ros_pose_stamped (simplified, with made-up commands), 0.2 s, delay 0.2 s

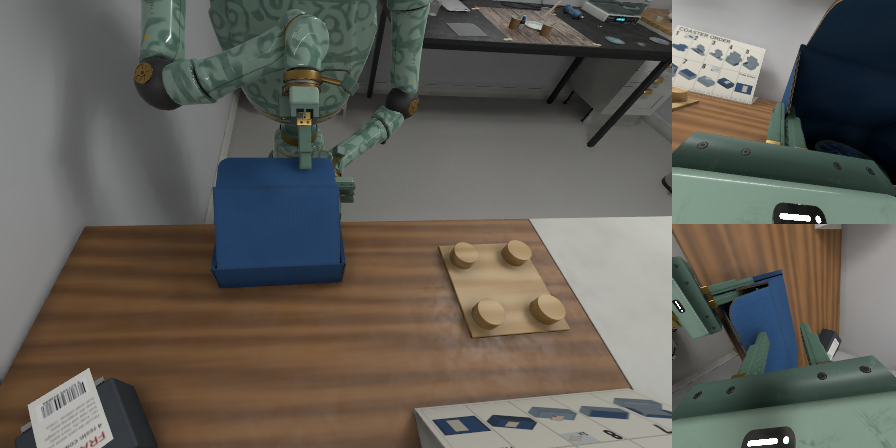R 440 47 1021, 65 6 -76, 76 8 65, 45. L 462 114 902, 97 10 23, 10 -99 1, 2. Base. Camera 875 74 1395, -61 7 -79, 0 100 8
right_pose: {position: {x: 0.4397, y: 0.0473, z: 1.0205}, orientation: {x: 0.629, y: 0.696, z: 0.256, w: 0.233}}
right_gripper: {position: 0.0447}
left_pose: {position: {x: 0.4617, y: 0.1136, z: 0.9021}, orientation: {x: -0.619, y: -0.036, z: -0.784, w: 0.035}}
left_gripper: {position: 0.0020}
base: {forward: 0.0000, left: 0.0000, turn_left: 0.000}

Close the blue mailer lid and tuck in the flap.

right_pose: {position: {x: 0.4515, y: 0.0477, z: 0.9839}, orientation: {x: 0.633, y: 0.694, z: 0.254, w: 0.231}}
right_gripper: {position: 0.0451}
left_pose: {position: {x: 0.4619, y: 0.1132, z: 0.9031}, orientation: {x: -0.620, y: -0.039, z: -0.783, w: 0.032}}
left_gripper: {position: 0.0000}
base: {forward: -0.0001, left: 0.0000, turn_left: 0.000}
